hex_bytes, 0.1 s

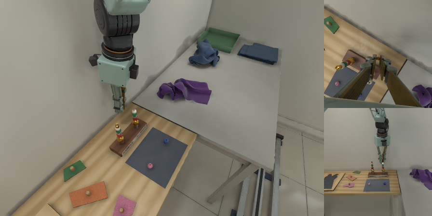R -151 460 427, -14 99 3, 13 -1 99, 12. Camera 585, 3 73 68, 100 -5 0

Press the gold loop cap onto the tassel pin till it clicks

7CF7F475881A80471EFF8
